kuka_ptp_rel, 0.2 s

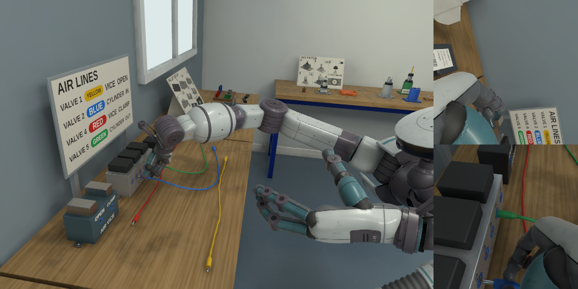R joints 143 37 -103 70 -102 89 -26, 994 -335 49, 52 22 -83, -31 -85 -42, 0, tips 23 44 133, 28 71 136, 9 56 78. L joints 87 54 1 132 -103 69 -45, 640 219 393, 34 -93 16, -87 -24 43, 119, tips 21 14 152, 30 -130 154, 6 -130 154. Torso joints 228. Base. Camera 829 668 657, -9 -91 -41, -100 8 5

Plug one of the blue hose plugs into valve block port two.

R: PTP_REL {A1 -0.16, A2 -0.33, A3 0.01, A4 -0.74, A5 -0.18, A6 -0.27, A7 -0.32}
L: PTP_REL {A1 -0.05, A2 -0.02, A3 -0.01, A4 -0.06, A5 0.00, A6 -0.03, A7 -0.07}
